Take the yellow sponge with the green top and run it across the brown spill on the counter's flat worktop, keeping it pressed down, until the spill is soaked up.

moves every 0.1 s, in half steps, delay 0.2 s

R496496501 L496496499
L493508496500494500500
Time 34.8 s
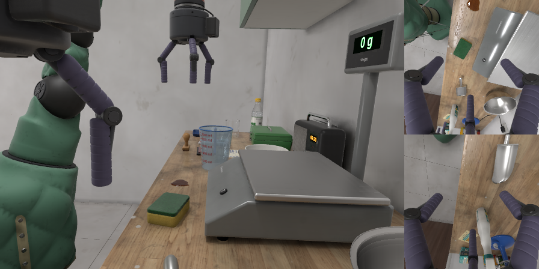C511 R477518285500600500574500567102e396444315 L498499397500600500574500567102e429421449

L486526491500486500500
R498498500 L477548483500474500500
L472566478500466500500
L470582475500462500500
L468592475500460498500
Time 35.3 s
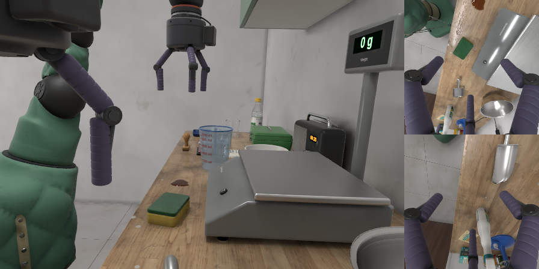C511 R477518285500600500574500567102e396444316 L496505395500600500567500575102e429421449

L470600477500460498500
L472606480498462498500
L475610483498468500500
L479610485498472500500
L484596489500478500500
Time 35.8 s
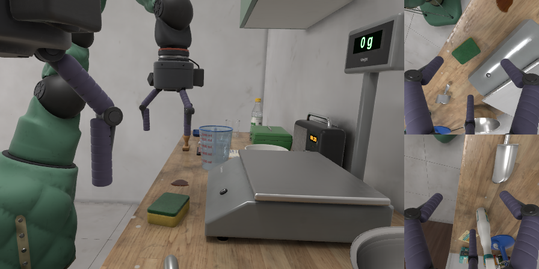C511 R477518285500600500574500567102e396444316 L490527390500600500541500591102e435423444

L489574494500484500500
L493544496
L494518499498496498500
L496504501
hold
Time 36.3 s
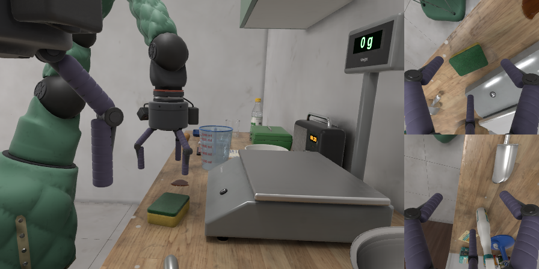C511 R477518285500600500574500567102e396444316 L488546388499600500529500596102e445426437

L498496500500500500500
L498496500
hold
L500510498
L506532493
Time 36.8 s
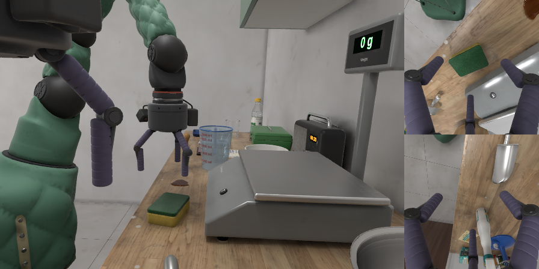C511 R477518285500600500574500567102e396444316 L488546388500600500528500596102e445426437

L508560491
L508580489
L506582493
R496496501 L501570496500500500460
L498546498500500498460
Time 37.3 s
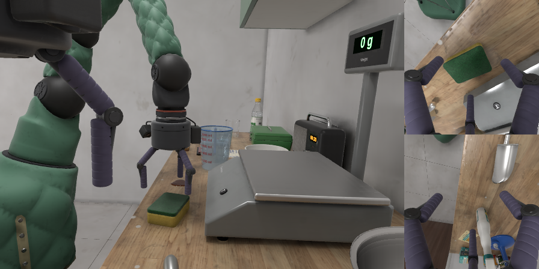C511 R477518285500600500574500567102e396444316 L489557386499600500528500596102e452429432

L496524499500500498460
L496508501500500498460
L498500502498500498470
hold
L498500500500500500500
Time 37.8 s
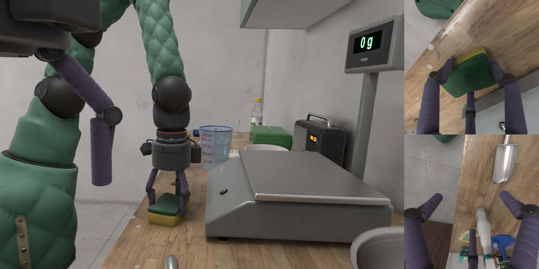C511 R477518285500600500574500567102e396444316 L490566386500600500528500596064e459434428

hold
hold
hold
L496474507
L498454518
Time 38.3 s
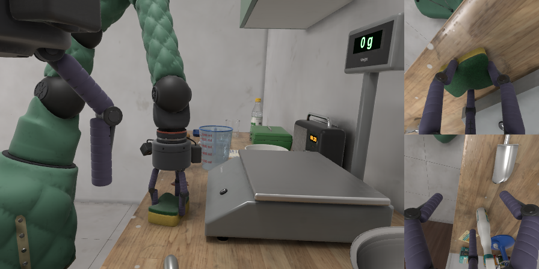C511 R477518285500600500574500567102e396444316 L490566386500600500528500596059e459434428

L502448551
L504460587
L509480616
L510496627
L508508610
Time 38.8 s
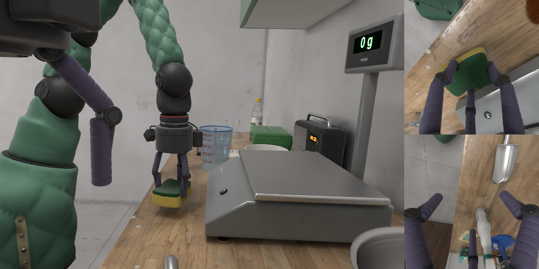C511 R477518285500600500574500567102e396444316 L491558396500600500528500596058e452430434

L505514583
L501512545
hold
hold
L498496502
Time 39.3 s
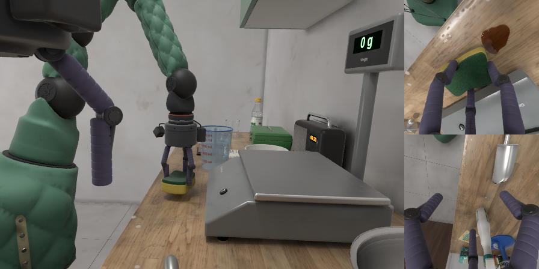C511 R477518285500600500574500567102e396444316 L492561415500600500528501596058e448428441

hold
L498500502
L498516502
L497532504
L500534520
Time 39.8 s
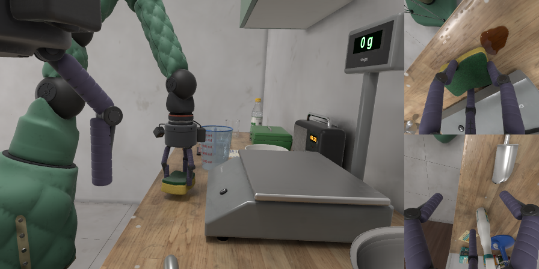C511 R477518285500600500574500567102e396444316 L492561415500600500528500596058e448428441

L500524541
L499512563
L500506580
L500502588
L500502590
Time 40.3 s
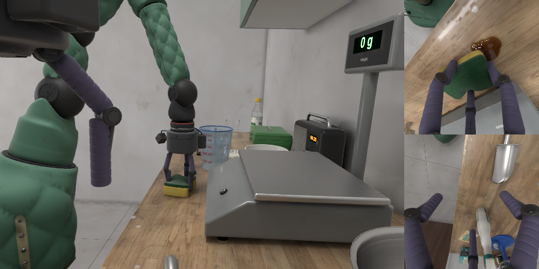C511 R477518285500600500574500567102e396444316 L493566423500600500528500596059e452431441

L495500585
L489500571
L481500531
L479502485
L479502445
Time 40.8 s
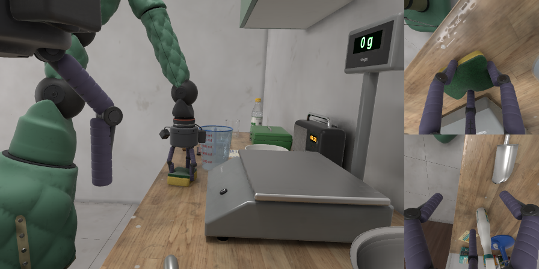C511 R477518285500600500574500567102e396444316 L493567440500600499528501596059e450429445

L481500423
L485500413
L490498410
L493484407
L493468407
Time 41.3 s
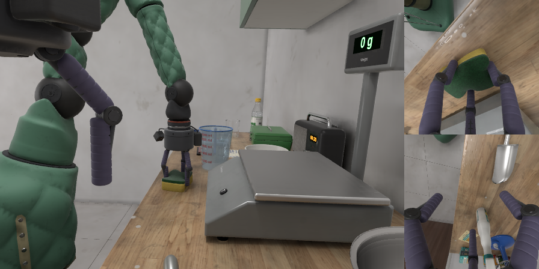C511 R477518285500600500574500567102e396444316 L490566427500600501528499596058e449429443

L492458419
L493456435
L496468460
hold
L497494495
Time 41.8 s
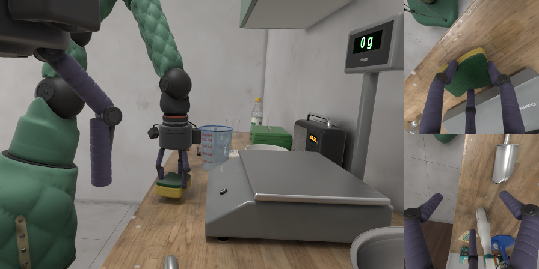C511 R477518285500600500574500567102e396444316 L489560410500600501528499596058e447429440

hold
hold
hold
hold
hold
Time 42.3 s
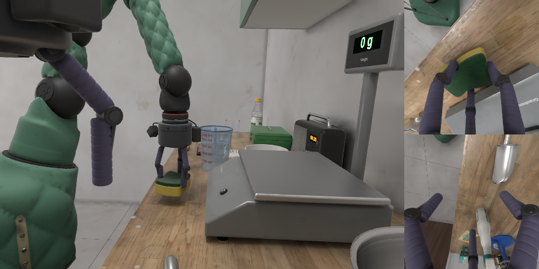C511 R477518285500600500574500567102e396444316 L489559408500600500528500596058e447428440

L496494499
hold
hold
hold
L498494471
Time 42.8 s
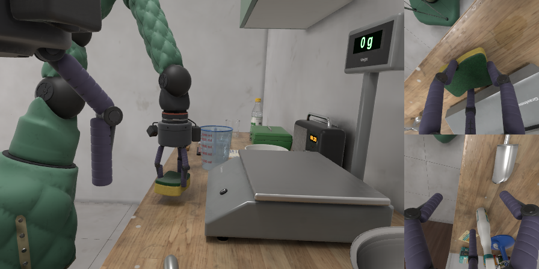C511 R477518285500600500574500567102e396444316 L489559408500600500528500596058e446428440

L497492438
L498496400
L497502385
L498522403
L496538440498500500540
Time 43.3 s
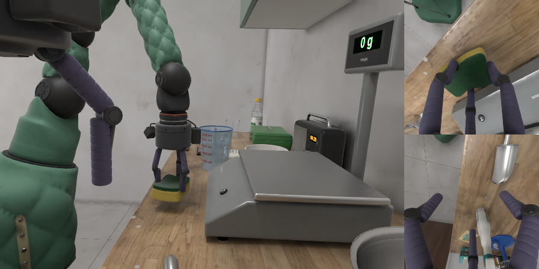C511 R477518285500600500574500567102e396444316 L489558397500600501528499596058e449429437

L495536474498500500540
L497520493498500500540e526508485
L498504500498500500540
L498498502498500500532
hold
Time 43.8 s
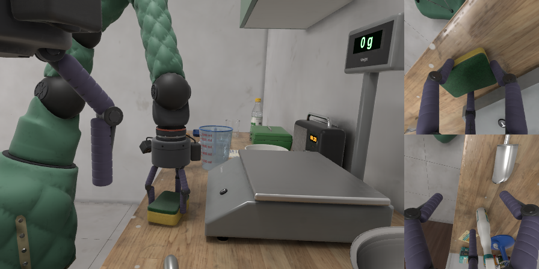C511 R477518285500600500574500567102e396444316 L489565386500600500528500596078e458434428

hold
hold
L496498499
hold
hold
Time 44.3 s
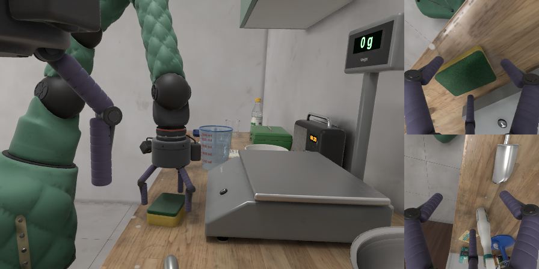C511 R477518285500600500574500567102e396444316 L490565386500600500528500596102e459433428

hold
L498470500
L498440502
L498400500
L496382501
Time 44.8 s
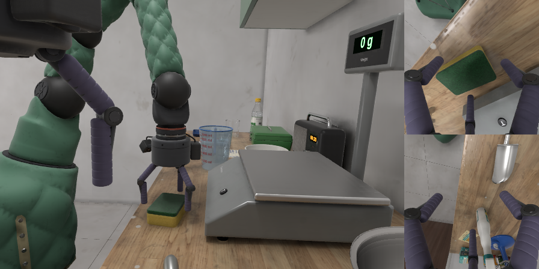C511 R477518285500600500574500567102e396444316 L490563386500600500528500596102e458433429

L496388499
L496414499
L498450500
L498476500
hold
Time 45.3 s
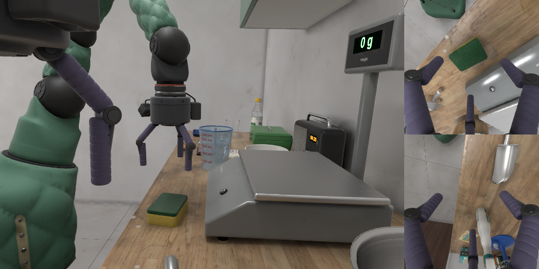C511 R477518285500600500574500567102e396444316 L489541386500600499528500596102e445425437

hold
hold
hold
hold
hold
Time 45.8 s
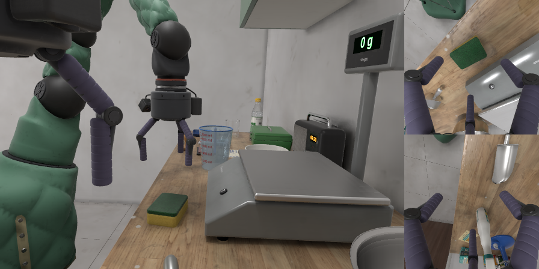C511 R477518285500600500574500567102e396444316 L489540386500600500528500596102e443425438

hold
hold
hold
hold
hold
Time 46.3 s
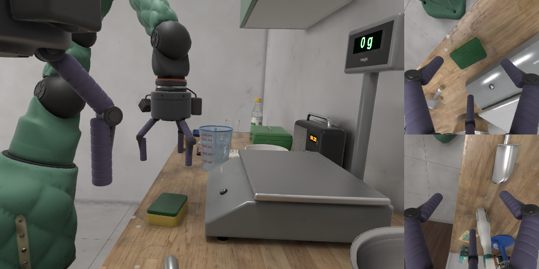C511 R477518285500600500574500567102e396444316 L489540386500600500528500596102e443425438

hold
hold
hold
hold
hold
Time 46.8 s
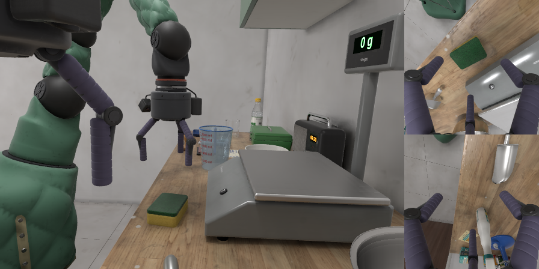C511 R477518285500600500574500567102e396444316 L489540386500600500528500596102e443425438

done
